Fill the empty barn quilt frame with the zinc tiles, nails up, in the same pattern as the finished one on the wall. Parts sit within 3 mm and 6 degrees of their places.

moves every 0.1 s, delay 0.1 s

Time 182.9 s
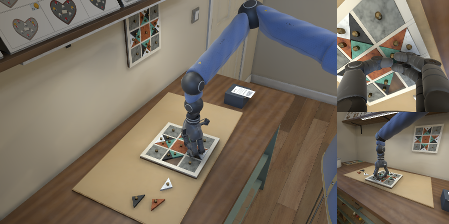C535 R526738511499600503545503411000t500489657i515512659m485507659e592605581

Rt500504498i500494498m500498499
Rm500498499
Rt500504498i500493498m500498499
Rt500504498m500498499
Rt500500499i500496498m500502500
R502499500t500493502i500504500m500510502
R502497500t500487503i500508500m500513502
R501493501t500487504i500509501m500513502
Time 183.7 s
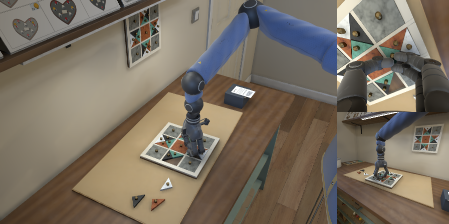C535 R526738511499600503545503411000t500490656i515512659m485507658e592604581

R501489499t500491502i500507501
R500487496t500497500i500503500
R494488487i500501500
R487490476m500501500
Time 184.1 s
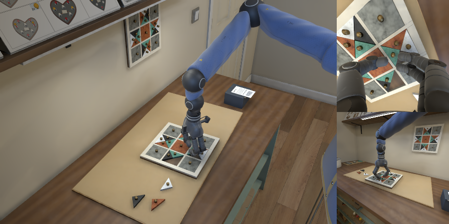C535 R526734512499600503545503411020t500477659i515521660m485520660e593603581

R479494464500501500500e468499479
R475498456e461502473
R472499451499501500500e459503469
R472499450499501499500e459504466
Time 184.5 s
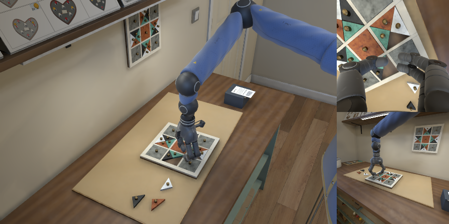C535 R518732498499600502544503410020t500478658i515521660m485520660e580602573

R473498450e460505464
R473498451499501500500e464506465
R474498453e467505465
R477500459499501501500e472506468
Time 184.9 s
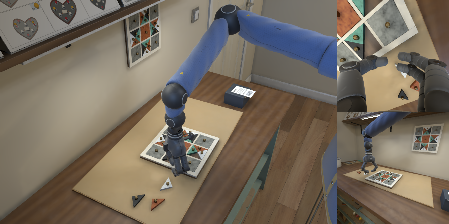C535 R506732477501600501542501409020t500478658i515521660m485520660e563603557

R484503470
R491506481
R496508491
R499507497500501500500
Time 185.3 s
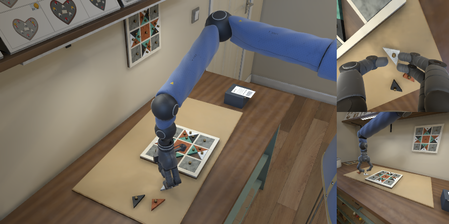C535 R499734464500600501542500409020t500478658i515521660m485520660e554605546

R500504499
R501501499
R501500499
hold
